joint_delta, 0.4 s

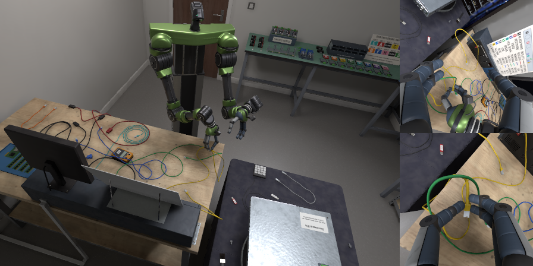R joints -28 21 110 19 -102 98, 584 31 1010, 53 -13 -84, 24 -92 29, 6, tips 0 -11 143, 12 12 147, -12 12 147. L joints 10 25 119 69 -80 123, 644 137 1189, 61 -47 -63, 11 -74 66, 84, tips 0 51 145, 12 -50 147, -12 -50 147. Torso joints 613. Base. Camera 1496 -327 2107, -68 21 -70, 21 97 8

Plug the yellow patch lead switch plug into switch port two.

R605503502397439030494t500511495i500488495m500488495 L500500500500500500501t500500500i500500500m500500500 B500500500
